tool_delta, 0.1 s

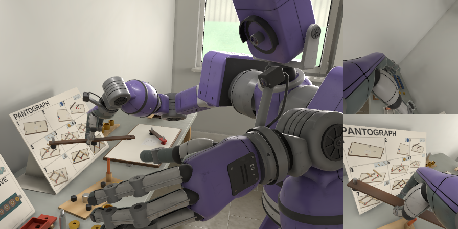R -258 417 1005, -27 96 -11, -38 0 93, 8, tips 15 29 124, 15 61 125, 6 44 65, -10 38 58. L -39 174 319, -92 28 29, 30 2 95, 96, tips 15 12 123, 21 -106 124, 4 -106 125, -13 -107 122. Base. Camera 1422, 1 30 95, 100 -4 0

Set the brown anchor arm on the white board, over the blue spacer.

R479540496494500518492t502516495i503486495m500500500r500500500 L500500500 B500500500
